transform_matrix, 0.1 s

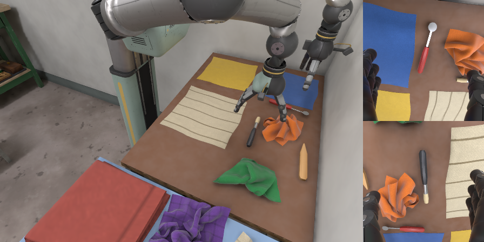R 492 -107 945, 0 -1 -100, -100 0 0, 126, tips 0 -75 145, 23 74 147, 0 74 147, -23 74 147. L 610 145 967, 0 0 -100, 2 -100 0, 126, tips 0 75 145, 23 -74 147, 0 -74 147, -23 -74 147. Base. Camera 510 -705 1429, -34 63 -70, 89 45 -2
right matrix: 0.000 -1.000 -0.001 0.492 -1.000 0.000 -0.005 -0.107 0.005 0.001 -1.000 0.945; gripper: 0.126; thumb: 0.000 -0.075 0.145; index: 0.023 0.074 0.147; middle: 0.000 0.074 0.147; ring: -0.023 0.074 0.147
left matrix: 1.000 0.022 -0.002 0.610 0.022 -1.000 0.001 0.145 -0.002 -0.001 -1.000 0.967; gripper: 0.126; thumb: 0.000 0.075 0.145; index: 0.023 -0.074 0.147; middle: 0.000 -0.074 0.147; ring: -0.023 -0.074 0.147
base: 0.000 0.000 0.000

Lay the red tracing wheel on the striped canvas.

right matrix: 0.000 -1.000 -0.001 0.492 -1.000 0.000 -0.006 -0.107 0.006 0.001 -1.000 0.941; gripper: 0.118; thumb: 0.000 -0.067 0.145; index: 0.023 0.066 0.147; middle: 0.000 0.066 0.147; ring: -0.023 0.066 0.147
left matrix: 0.991 0.135 -0.003 0.608 0.135 -0.991 0.000 0.145 -0.003 -0.001 -1.000 0.965; gripper: 0.118; thumb: 0.000 0.067 0.145; index: 0.023 -0.066 0.147; middle: 0.000 -0.066 0.147; ring: -0.023 -0.066 0.147
